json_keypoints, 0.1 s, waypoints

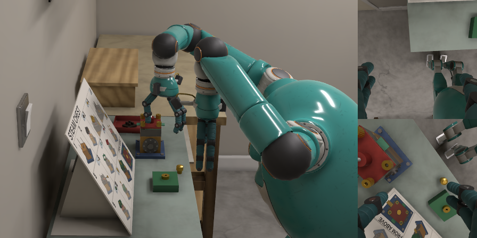R 433 -62 136, -1 -1 -100, -86 51 0, 90, tips 0 -54 145, 12 53 147, -12 53 147. L 316 309 220, 0 -1 -100, 0 -100 1, 126, tips 0 75 145, 12 -74 147, -12 -74 147. Camera 350 1574 792, 2 -93 -36, -100 -4 4
{"right": {"points": [434.6, -60.6, 255.8, 480.7, -90.0, 135.7, 386.2, -33.8, 136.0], "thumb": [0.0, -54.3, 145.5], "index": [11.5, 52.6, 146.7], "middle": [-11.5, 52.8, 146.7]}, "left": {"points": [315.8, 309.8, 340.3, 316.0, 236.0, 220.7, 315.9, 382.1, 219.9], "thumb": [0.0, 75.1, 145.4], "index": [11.5, -74.0, 146.6], "middle": [-11.5, -74.0, 146.6]}}

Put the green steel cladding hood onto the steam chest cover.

{"right": {"points": [430.3, -36.4, 241.7, 479.8, -60.0, 121.6, 379.6, -14.8, 121.8], "thumb": [0.0, -54.6, 145.4], "index": [11.5, 53.0, 146.7], "middle": [-11.5, 52.0, 146.3]}, "left": {"points": [315.7, 309.5, 339.9, 315.7, 236.5, 219.9, 315.5, 382.6, 220.0]}}
